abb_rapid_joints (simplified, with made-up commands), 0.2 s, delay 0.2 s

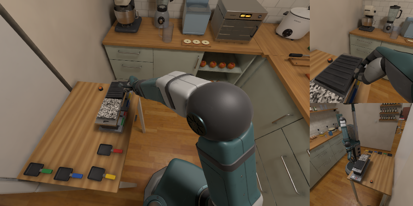R joints -65 30 104 -5 49, 306 611 143, -25 54 -81, 88 47 3, 6, tips 16 32 124, 16 60 125, 7 45 62. Torso joints 639. Base. Head 33 56. Camera 0 212 698, 47 30 -83, 54 -84 0
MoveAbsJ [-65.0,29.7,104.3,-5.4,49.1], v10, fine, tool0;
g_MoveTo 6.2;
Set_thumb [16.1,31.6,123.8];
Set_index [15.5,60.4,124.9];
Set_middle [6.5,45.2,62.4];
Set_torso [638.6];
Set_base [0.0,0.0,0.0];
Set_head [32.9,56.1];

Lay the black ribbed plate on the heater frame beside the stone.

MoveAbsJ [-65.2,31.0,104.8,-7.8,49.0], v50, fine, tool0;
g_MoveTo 0.0;
Set_thumb [20.4,60.2,111.8];
Set_index [21.5,32.7,111.9];
Set_middle [6.5,45.0,63.2];
